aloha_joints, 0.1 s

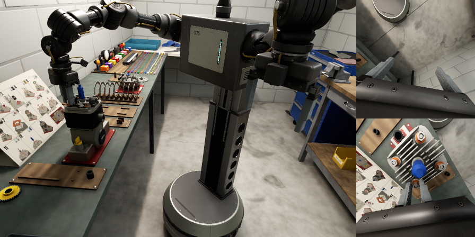R joints 106 4 -127 46 -75 36 112, 679 -194 1065, 0 0 -100, -33 95 0, 21. L joints -20 135 20 103 -72 39 126, 440 486 1226, 0 0 -100, 0 100 0, 110. Torso joints 795. Base. Camera 878 670 1442, -58 -65 -49, -76 65 5
[-0.346, 2.362, 0.351, 1.799, -1.256, 0.683, 2.194, 1.00, 1.852, 0.069, -2.221, 0.799, -1.304, 0.632, 1.961, 0.19, 0.795, 0.000, 0.000, 0.000]

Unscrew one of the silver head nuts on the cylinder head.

[-0.345, 2.362, 0.350, 1.798, -1.257, 0.684, 2.194, 1.00, 1.844, 0.065, -2.206, 0.775, -1.325, 0.628, 2.399, 0.19, 0.795, 0.000, 0.000, 0.000]
